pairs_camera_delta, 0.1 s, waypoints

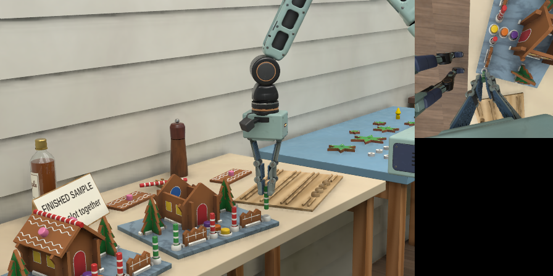R 141 116 1548, 3 98 22, -93 -5 35, 10. Base. Camera 549, -3 -98 -22

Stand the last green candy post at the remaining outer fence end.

position x=+1 y=+5 z=+0 rotation rx=+0.1 ry=+0.4 rz=+0.5 grip=-3 | base forward=+0 left=+0 turn_left=+0.0
